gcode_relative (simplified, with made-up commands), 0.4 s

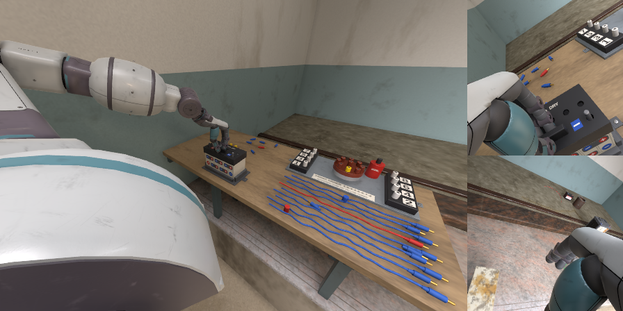R 805 -215 359, 0 0 -100, 100 -1 0, 119, tips 21 -14 152, 30 130 154, 6 130 155. L 357 717 147, 3 -1 -100, -86 -51 -2, 4, tips 22 -44 153, 33 -69 155, 9 -69 154. Base. Head 70 31. Camera 193 85 497, 29 80 -52, 94 -34 0

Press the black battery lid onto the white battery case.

T2 G91 G1 X0.5 Y0.0 Z-10.4 A-2.0 B2.6 C-0.5 S0.0
